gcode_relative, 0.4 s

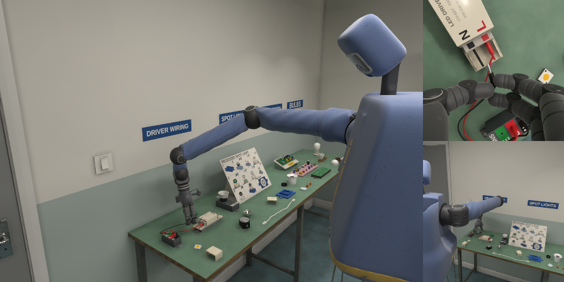R 834 -229 858, -20 6 -98, -65 74 17, 0, tips 0 -11 158, 15 9 160, -15 3 159. Base. Camera 169 916 1584, 41 -88 -22, -91 -42 -2

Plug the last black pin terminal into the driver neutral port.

G91 G1 X-0.6 Y-0.1 Z-1.5
M100 (thumb) 0.0 -3.0 2.0
M100 (index) 0.0 2.2 0.6
M100 (middle) 0.0 2.4 2.6
